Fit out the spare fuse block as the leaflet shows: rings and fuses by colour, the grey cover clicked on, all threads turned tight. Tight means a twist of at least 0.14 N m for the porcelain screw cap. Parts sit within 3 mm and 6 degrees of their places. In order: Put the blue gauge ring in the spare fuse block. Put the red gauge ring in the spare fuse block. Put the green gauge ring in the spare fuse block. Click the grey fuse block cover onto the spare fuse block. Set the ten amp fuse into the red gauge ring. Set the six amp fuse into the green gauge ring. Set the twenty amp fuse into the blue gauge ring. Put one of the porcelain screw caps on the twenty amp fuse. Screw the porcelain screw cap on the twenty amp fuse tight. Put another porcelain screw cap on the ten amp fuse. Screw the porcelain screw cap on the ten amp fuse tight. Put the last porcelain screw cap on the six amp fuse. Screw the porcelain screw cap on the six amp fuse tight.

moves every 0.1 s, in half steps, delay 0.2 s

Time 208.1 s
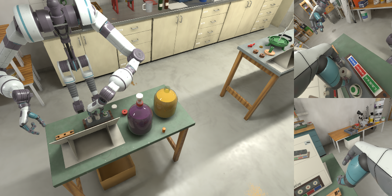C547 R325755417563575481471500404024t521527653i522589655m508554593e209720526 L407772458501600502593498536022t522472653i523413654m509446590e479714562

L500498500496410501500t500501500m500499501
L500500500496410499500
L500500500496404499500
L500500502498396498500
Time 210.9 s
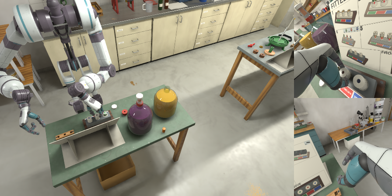C547 R325755417563575481470500404024t521527653i522589655m508554593e209720526 L407772458501600500404501529020t521473653i523420655m509445593e416754569

L500500500500600502500t502477495i504523492
L500500500500604502500m500500496e637452554
L498500500500604502500t502476494i504523492m500500496
L500500500501604504500t502477494m500500496
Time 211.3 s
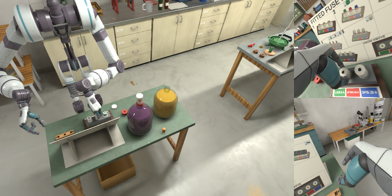C547 R325755417563575481470500404024t521527653i522589655m508554593e209720526 L407772458502600501434501575015t522469653i524421655m509446589e433750577

L500500500501604506500m500500496e631420518
L500500502501604506500
L500500502501600506500m500500496
L500500502501598506500
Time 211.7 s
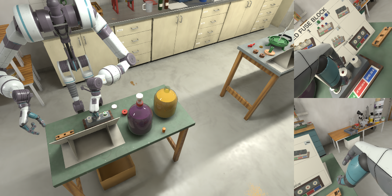C547 R325755417563575481470500404024t521527653i522589655m508554593e209720526 L407772458503600501502499600015t521469653i525421655m509446584e459737582

L502498502501594504500m500499497
L502500502503592503500
L502500502503590503500
L502498502505592503500
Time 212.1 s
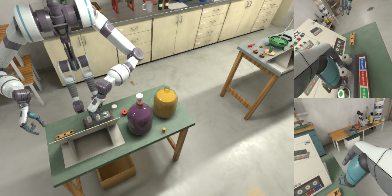C547 R325755417563575481470500404024t521527653i522589655m508554593e209720526 L406772458503600499565499576015t520469653i525421655m509445580e477721577

L502500502504596501500
L502500500504600501500
L502498500504598501500t505478494m500499499
L504498499504586499500
